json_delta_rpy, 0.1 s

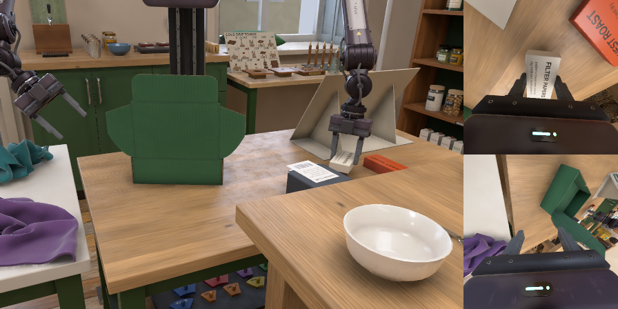R 492 -237 169, 5 70 -71, -56 61 56, 70. L 396 502 54, 16 -9 -98, 49 87 0, 55. Base. Camera 1432 162 484, -92 1 -38, 0 100 3

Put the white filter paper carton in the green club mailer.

{"left": {"position": {"x": 4.9, "y": -14.0, "z": 22.2}, "rotation": {"roll": 0.0, "pitch": 0.2, "yaw": 1.0}, "grip": 0.43}}
